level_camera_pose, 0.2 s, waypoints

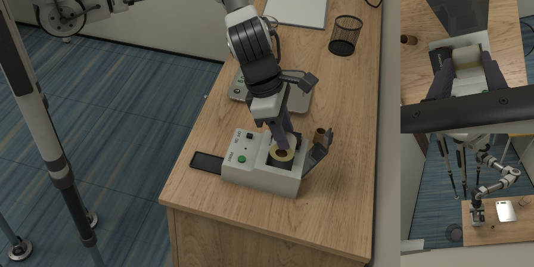R 170 586 559, 39 91 -13, -31 0 -95, 40. Camera 1534, 0 72 69, 100 0 0
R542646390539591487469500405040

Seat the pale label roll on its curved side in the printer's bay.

R542651389539591487469499405034
